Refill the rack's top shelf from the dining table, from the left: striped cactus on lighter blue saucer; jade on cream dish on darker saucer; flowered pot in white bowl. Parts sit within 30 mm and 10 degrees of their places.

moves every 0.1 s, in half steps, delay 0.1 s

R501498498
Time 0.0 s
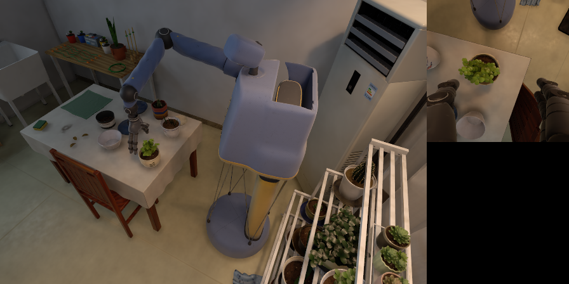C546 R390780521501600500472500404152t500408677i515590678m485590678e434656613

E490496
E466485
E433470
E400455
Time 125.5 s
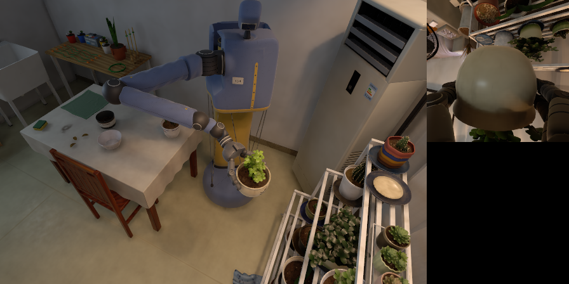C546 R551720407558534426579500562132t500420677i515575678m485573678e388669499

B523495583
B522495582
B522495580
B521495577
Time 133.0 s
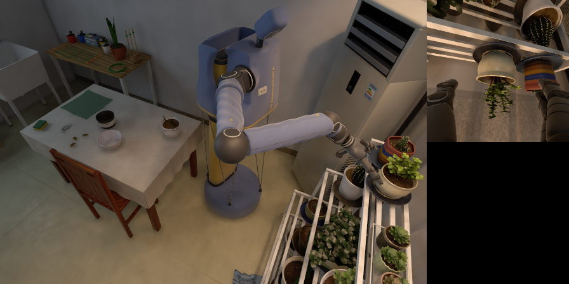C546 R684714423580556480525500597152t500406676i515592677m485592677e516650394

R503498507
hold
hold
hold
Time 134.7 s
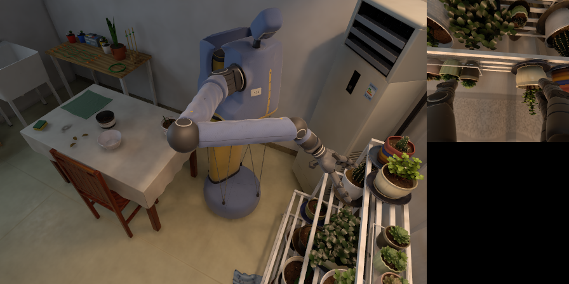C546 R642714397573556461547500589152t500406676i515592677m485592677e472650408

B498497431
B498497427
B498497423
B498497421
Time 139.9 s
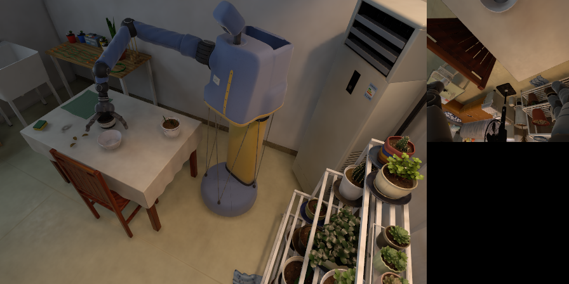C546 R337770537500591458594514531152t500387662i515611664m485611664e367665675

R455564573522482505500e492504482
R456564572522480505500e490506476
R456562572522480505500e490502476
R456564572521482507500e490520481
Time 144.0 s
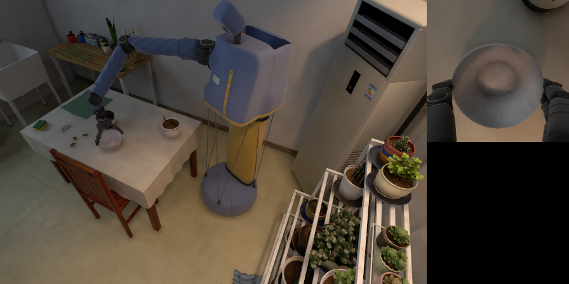C546 R309834582500600500572500569152t500402674i515595676m485596675e360685659

Rt500506502i500497501m500495502
Rt500513506i500494503m500492504
Rt500515506i500491504m500489505
Rt500515506i500489504m500487505
R504494500t500516506i500488504m500486505
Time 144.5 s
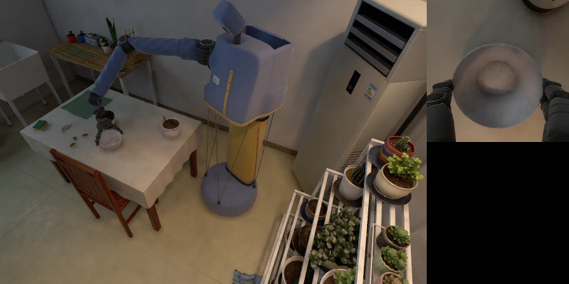C546 R309833582500600500572500569152t500404674i515593676m485595676e360685659

R504478500m500486505e497490496
R505456496i500490504
R515430485
R527416476
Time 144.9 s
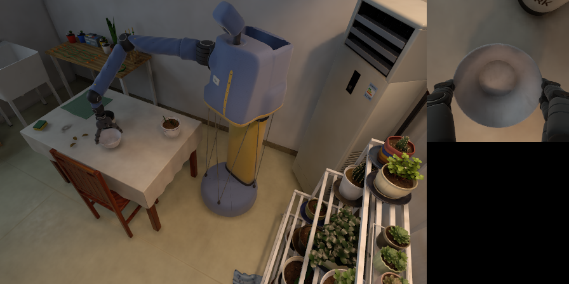C546 R310828582500600500572500569152t500406675i515591677m485593676e360683660

R545418461500496500500
R557424447501494498500
R564428437501494498500e494470474
R567432437501494498500e494470474
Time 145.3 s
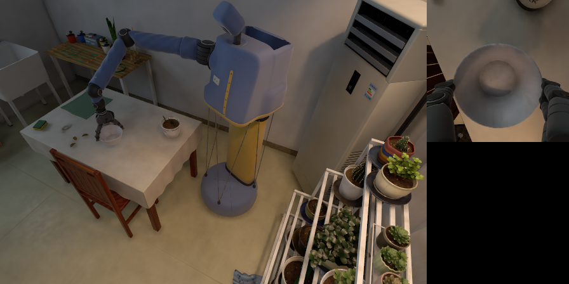C546 R319811572500600500570500571152t500406675i515592677m485593676e361676662

R568434435500494500500e494476474
R570434436500494500500e494476469
R567432437501494498500e493472467
R566432438501494498500e494474462
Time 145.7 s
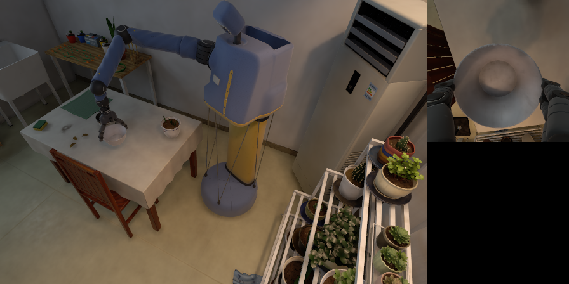C546 R333797559499600500567501574152t500406675i515592677m485593676e360669658

R568432435501494498500e494468458
R568434435501494498500
R567432437501494498500
R569432438501494498500
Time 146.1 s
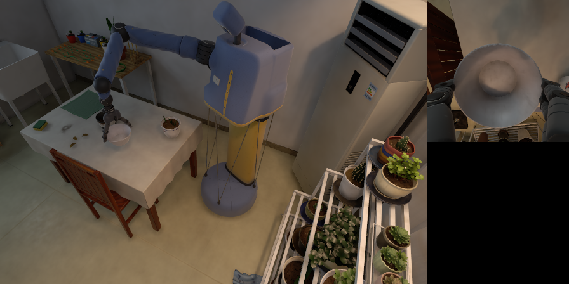C546 R347783545499600500564500577152t500406675i515592677m485593676e359662649

R569434438500494500500e501450445
R568434435498494499500e506430439
R568430435499494497500
R569432438501494498500e506454439
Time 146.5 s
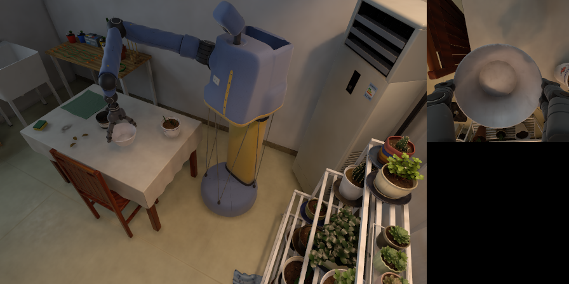C546 R361769531499600500560501580152t500406675i515592677m485593676e359651637

R568434439501494498500e514436437
R567432437500494500500e519430437
R567432437500494500500e517446441
R567434437501494498500e515460440
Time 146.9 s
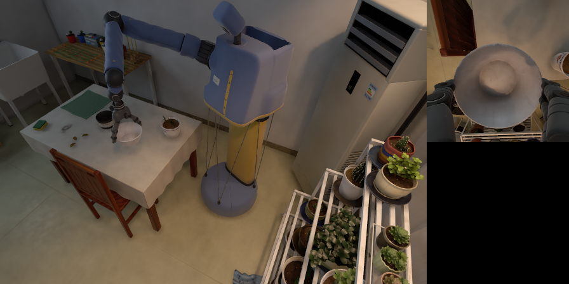C546 R376755518499600500557501582152t500406675i515592677m485593676e362637623

R567434437501494498500e519458437
R567434437500494500500e533432436
R567432437498494499500e538430439
R569430438498494499500e534448443
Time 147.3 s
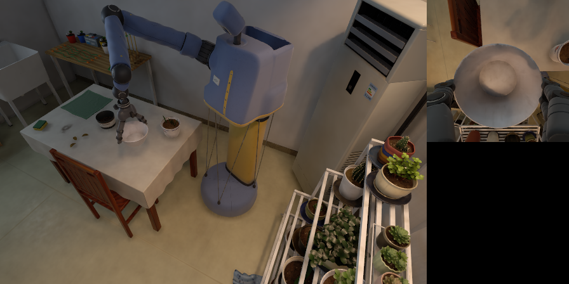C546 R390741504499600500553500585152t500406675i515592677m485593676e368624608

R568432439500494500500e529462443
R565434440500494500500e530466441
R560440442501496498500e530468446
R554446448501496498500e538456452
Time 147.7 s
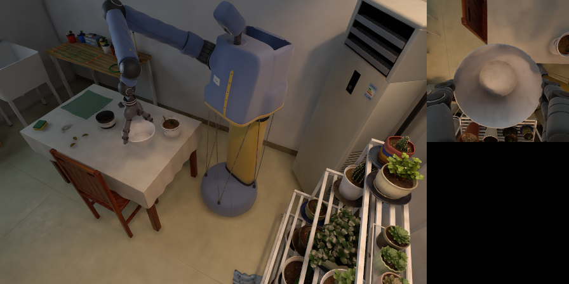C546 R404727490499600500549500587152t500406675i515592677m485593676e376613595

R546456459500496500500e543448464
R537464470e533460477
R520480484498498499500e513486489
hold
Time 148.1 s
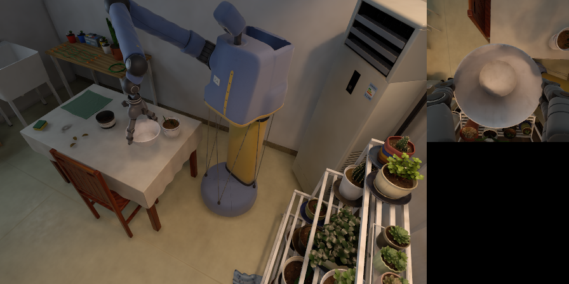C546 R412719482499600500548500588152t500406675i515592677m485593676e385603586

hold
hold
hold
R507496499
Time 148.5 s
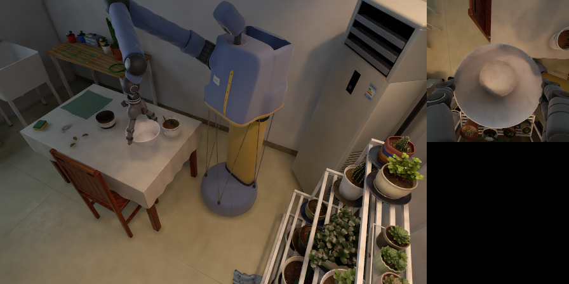C546 R412719482500600500547500588152t500406675i515592677m485593676e385603586

R509496500
R507498499
R505498498
hold
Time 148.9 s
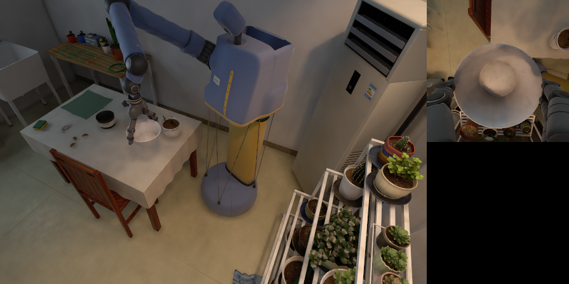C546 R412719482500600500547500588152t500406675i515592677m485593676e385602586

hold
B500500501
B502500506
B504500513
B506499519
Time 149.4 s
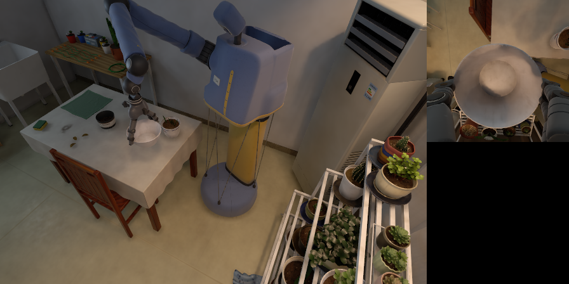C546 R414719480500600500546500589152t500406675i515592677m485593676e385603584

B508499526
B511499533
B513499539
B515499545
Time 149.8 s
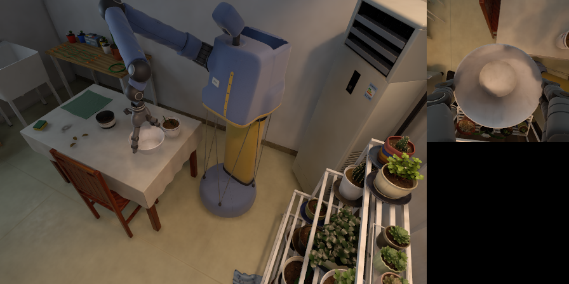C546 R420719467500600500538500592152t500406675i515592677m485593676e383603570

B516499551
B518499557
B520499561
B521499566
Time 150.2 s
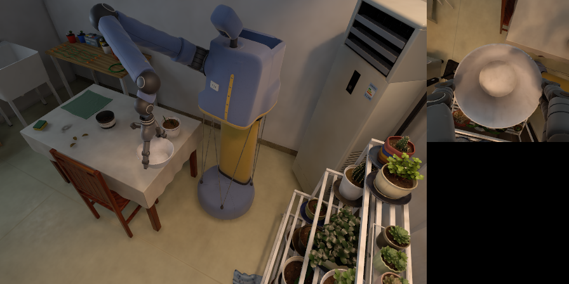C546 R435719444500600500523500597152t500406675i515592677m485593676e382603541

B522499570
B524499574
B525499577
B526500580
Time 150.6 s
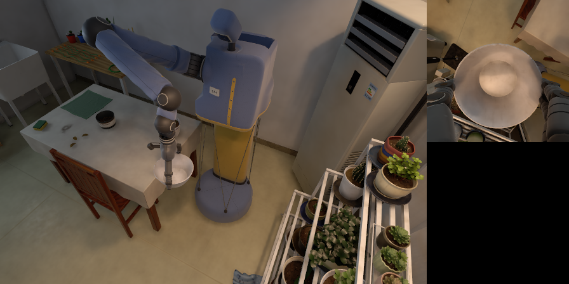C546 R461719417500600500502500600152t500406675i515592677m485593676e388603502

B526500582
B527499584
B527499585
B527499585
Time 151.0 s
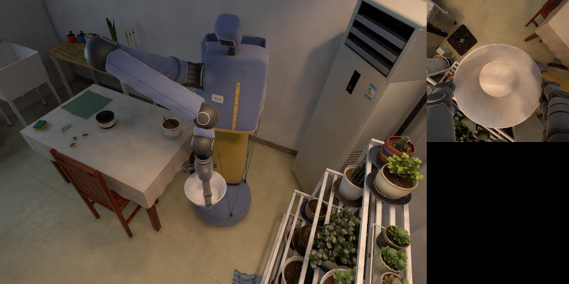C546 R498719393500600500477500597152t500406675i515592677m485593676e406602458

B527499585
B527500585
Ri500491503m500487505 B527500584
B526499582
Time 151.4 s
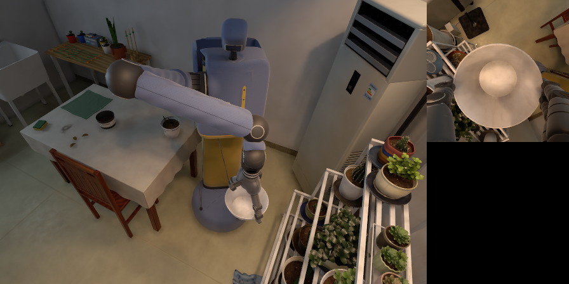C546 R541719379500600500453500588152t500406675i515592677m485593676e435602419

B525499580
B525499577
B524499573
B522499570
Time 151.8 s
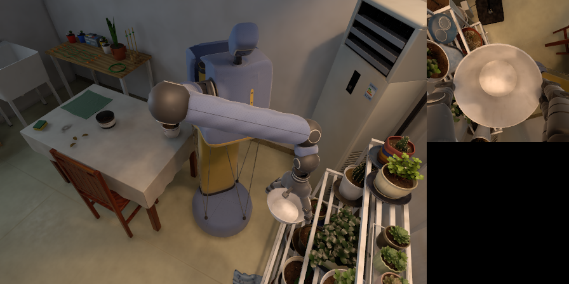C546 R582719377500600500434500575152t500406675i515592677m485594676e471602390

B521499566
B520499561
B518499556
B516499551
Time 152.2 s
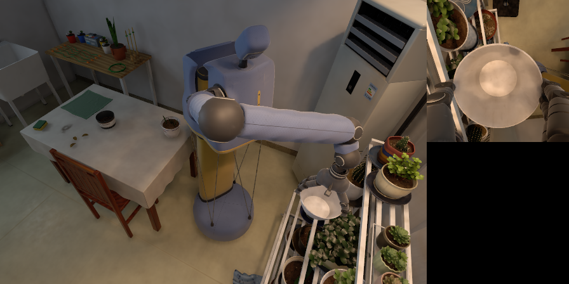C546 R616719381500600500421500561152t500406675i515592677m485594676e505602373

B514500545
B512500539
B511499533
B509499526
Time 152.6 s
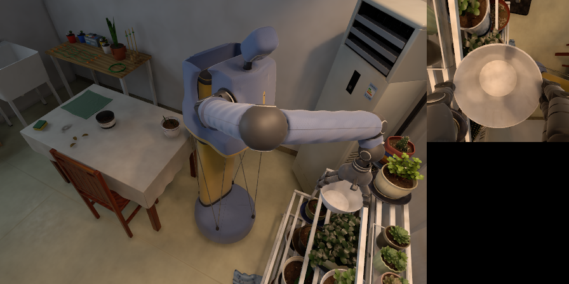C546 R637719389500600500413500550152t500406675i515592677m485594676e530602365

B506499519
B504500513
hold
hold
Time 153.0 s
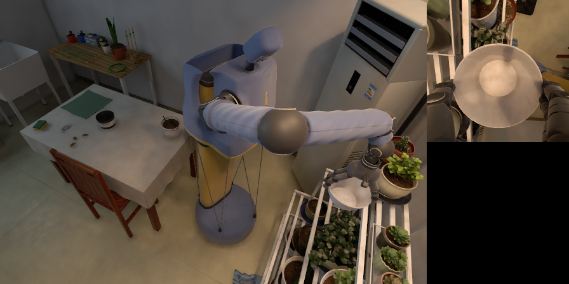C546 R646719392500600500411500545152t500406675i515592677m485594676e542602363

hold
hold
hold
hold
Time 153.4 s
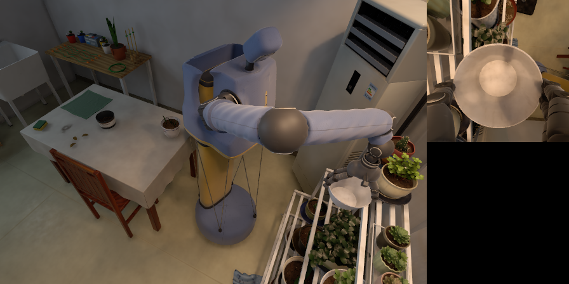C546 R646719392500600500411500546152t500406675i515592677m485594676e542602363

hold
hold
R516500500
R537502496
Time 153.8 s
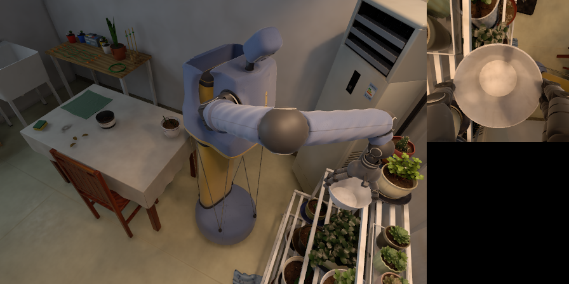C546 R646719392500600500411500546152t500406675i515592677m485594676e542603363

R558506492
R573508487
R584510482
R591512479e579518527
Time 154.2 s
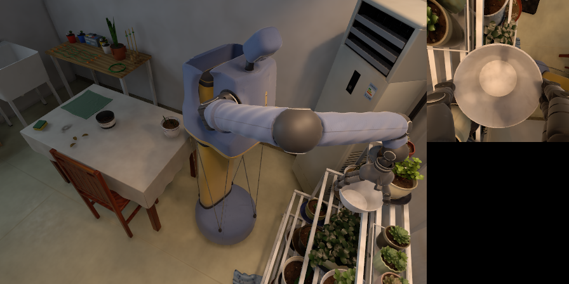C546 R659721389500600501411499545152t500406675i515592677m485594676e552605365

R594510474e580516533
R591510470
R581510468
R569508468
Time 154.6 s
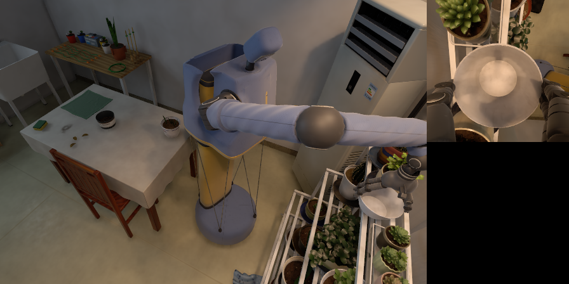C546 R679725383499600501411499546152t500406675i515592677m485594676e569608372

R552512474497500498500
R535518483
R520522493
R511524497
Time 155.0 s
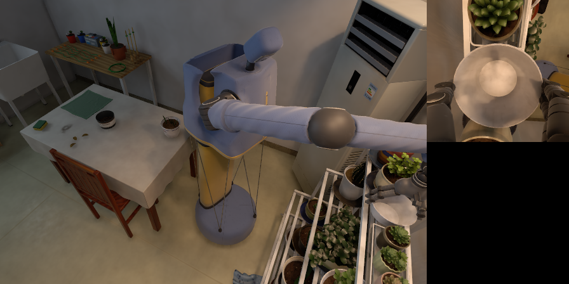C546 R690728377500600500411500545152t500406675i515592677m485594676e580613376

R502516501
R501504503
hold
R500496504
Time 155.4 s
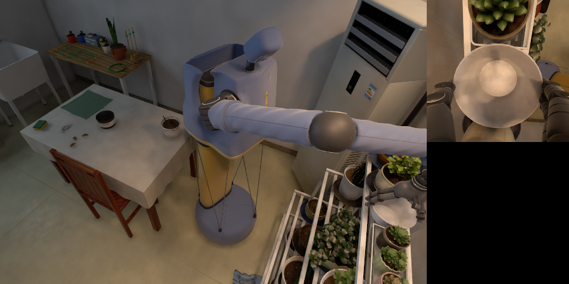C546 R690732377500600500411500545152t500406675i515592677m485594676e581616375

hold
hold
R499498502
R500498500
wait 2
